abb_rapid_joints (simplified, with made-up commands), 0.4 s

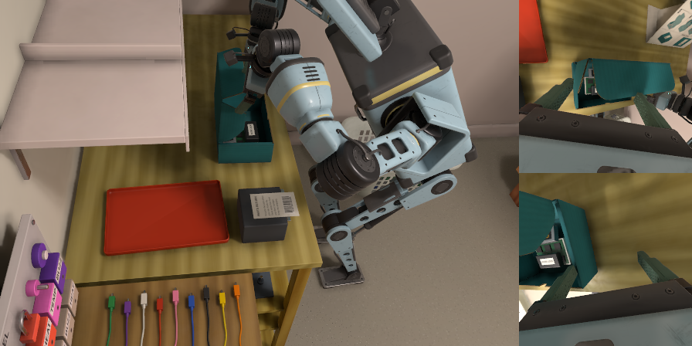R joints 140 55 -96 129 -85 72 -107, 449 -170 76, 19 26 -95, 3 -96 -26, 110. L joints 145 39 -77 107 -75 81 -118, 504 88 242, 27 -40 -87, -23 -91 35, 110. Torso joints 280. Base. Camera 647 980 936, -16 -65 -74, -99 14 9
T_ROB_R: MoveAbsJ [139.9,55.5,-95.6,128.6,-85.2,72.1,-106.8], v10, fine, tool0;
T_ROB_R: g_MoveTo 110.0;
T_ROB_L: MoveAbsJ [144.7,39.3,-77.2,107.5,-75.1,80.8,-117.5], v10, fine, tool0;
T_ROB_L: g_MoveTo 110.0;
Set_torso [279.5];
Set_base [0.0,0.0,0.0];

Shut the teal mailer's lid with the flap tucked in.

T_ROB_R: MoveAbsJ [139.8,54.6,-96.4,128.5,-86.2,73.1,-106.3], v10, fine, tool0;
T_ROB_R: g_MoveTo 109.8;
T_ROB_L: MoveAbsJ [135.9,44.7,-75.1,112.7,-74.8,71.6,-123.1], v100, fine, tool0;
T_ROB_L: g_MoveTo 94.0;
Set_base [0.1,0.0,0.0];
